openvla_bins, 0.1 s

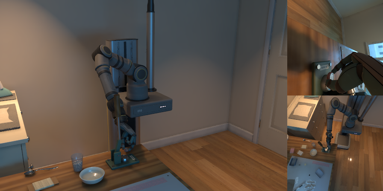R -78 242 1235, -21 97 -12, 88 13 -46, 8, tips 13 25 104, 14 55 105, 6 37 53. Camera 636, 0 -96 -28

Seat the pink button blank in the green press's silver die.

131 128 127 128 142 132 0 128 128 128 128 128 128 128 128 128
